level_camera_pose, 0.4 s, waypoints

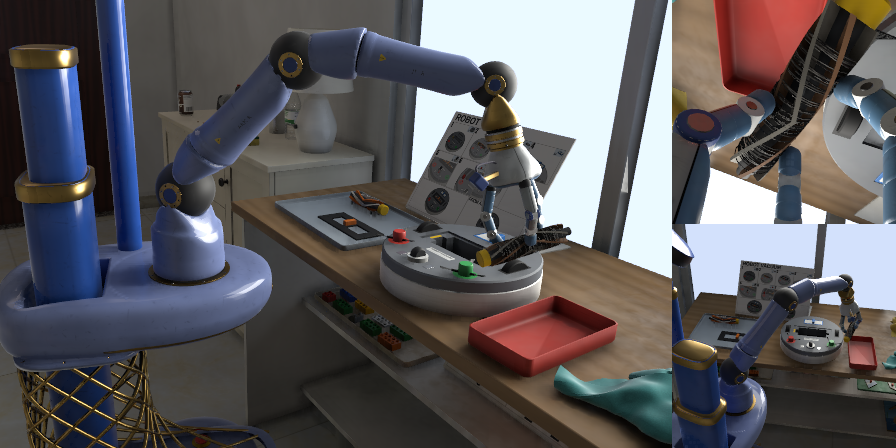R 326 339 969, 28 95 -14, -18 20 96, 52, tips 0 -16 150, 35 26 152, -35 26 153. Base. Camera 1271, 1 32 95, 100 -3 0
R581585492528595486482520596052t500500500i500500500m500500500 B500500500

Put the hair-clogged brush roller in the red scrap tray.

R585604480518595475452530582037t500510496i501494500m500493500
